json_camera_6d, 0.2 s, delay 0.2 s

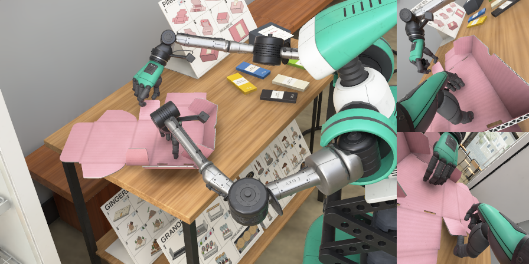R -165 -93 1754, -15 83 54, -48 42 -77, 25, tips 16 20 106, 17 75 107, 6 44 74, -9 40 66, -21 39 60. L -65 42 1610, 4 78 62, 1 62 -78, 64, tips 14 -6 124, 21 -86 125, 4 -85 125, -12 -86 121, -28 -88 109. Base. Camera 1040, -6 -78 -62
{"right": {"position": [-0.165, -0.093, 1.754], "rotation": [0.863, 0.373, -0.340, -0.484, 0.417, -0.769], "gripper": 0.025, "thumb": [0.016, 0.020, 0.106], "index": [0.017, 0.075, 0.107], "middle": [0.006, 0.044, 0.074], "ring": [-0.009, 0.040, 0.066], "little": [-0.021, 0.039, 0.060]}, "left": {"position": [-0.065, 0.042, 1.610], "rotation": [0.999, -0.036, -0.020, 0.007, 0.622, -0.783], "gripper": 0.064, "thumb": [0.014, -0.006, 0.124], "index": [0.021, -0.086, 0.125], "middle": [0.004, -0.085, 0.125], "ring": [-0.012, -0.086, 0.121], "little": [-0.028, -0.088, 0.109]}, "base": [0.000, 0.000, 0.000]}

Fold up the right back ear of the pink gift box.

{"right": {"position": [-0.165, -0.080, 1.781], "rotation": [0.862, 0.371, -0.345, -0.487, 0.417, -0.768], "gripper": 0.026, "thumb": [0.017, 0.019, 0.107], "index": [0.017, 0.074, 0.107], "middle": [0.006, 0.044, 0.074], "ring": [-0.009, 0.040, 0.066], "little": [-0.021, 0.039, 0.059]}, "left": {"position": [-0.066, 0.062, 1.622], "rotation": [0.999, -0.044, -0.030, 0.004, 0.621, -0.784], "gripper": 0.061, "thumb": [0.015, -0.010, 0.124], "index": [0.021, -0.085, 0.125], "middle": [0.004, -0.085, 0.125], "ring": [-0.012, -0.086, 0.121], "little": [-0.028, -0.088, 0.109]}, "base": [0.000, 0.000, 0.000]}
